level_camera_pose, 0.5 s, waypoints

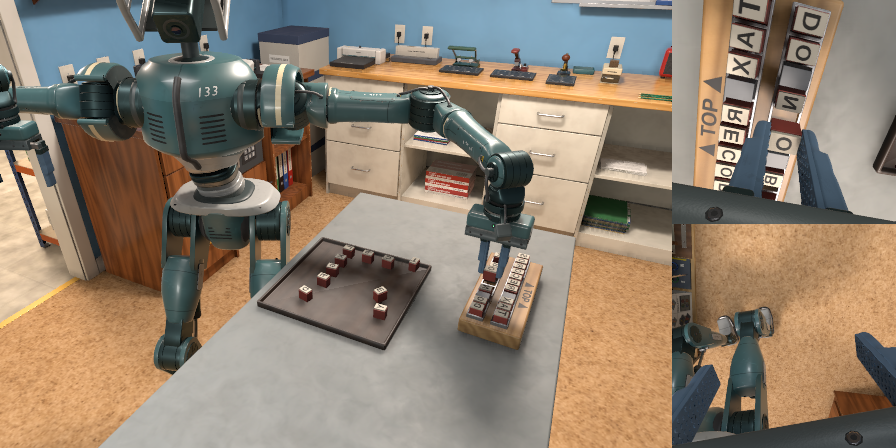R -660 412 916, 0 100 0, -100 0 9, 110. L 296 539 760, 1 100 2, -87 0 49, 23. Base. Camera 1488, 0 50 87, 100 1 0
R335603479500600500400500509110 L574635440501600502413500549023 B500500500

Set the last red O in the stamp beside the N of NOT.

L574641440501600502413500549014
